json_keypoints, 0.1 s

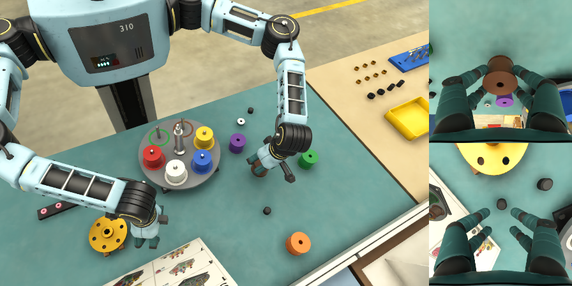R 544 -85 57, 0 0 -100, -87 50 0, 33, tips 19 -25 131, 19 24 131, -19 24 131, -19 -24 131. L 506 294 76, -21 0 -98, 0 -100 0, 37, tips 19 26 130, 19 -27 131, -19 -26 131, -19 26 130. Base. Camera 751 -51 783, -45 29 -84, 44 89 7
{"right": {"points": [544.3, -84.7, 177.4, 567.3, -98.3, 57.5, 521.7, -72.2, 57.3], "thumb": [18.5, -24.6, 131.0], "index": [18.6, 24.2, 130.8], "middle": [-18.6, 24.4, 131.3], "ring": [-18.6, -23.9, 131.3]}, "left": {"points": [531.1, 294.3, 193.7, 506.3, 265.8, 76.3, 506.3, 322.8, 76.3], "thumb": [18.8, 26.0, 130.0], "index": [18.6, -27.2, 130.7], "middle": [-18.6, -26.4, 130.6], "ring": [-18.6, 25.6, 130.4]}, "base": [0.0, 0.0, 0.000]}

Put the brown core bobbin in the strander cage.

{"right": {"points": [543.9, -84.8, 177.5, 567.1, -98.4, 57.6, 521.2, -72.2, 57.4], "thumb": [18.5, -24.8, 131.0], "index": [18.6, 24.2, 130.6], "middle": [-18.6, 25.0, 130.7], "ring": [-18.6, -24.4, 130.9]}, "left": {"points": [527.3, 292.6, 197.4, 502.5, 271.5, 80.0, 502.5, 313.7, 80.0], "thumb": [18.1, 5.1, 123.1], "index": [18.6, 6.6, 116.7], "middle": [-18.6, 6.4, 116.6], "ring": [-18.6, -5.3, 117.5]}}
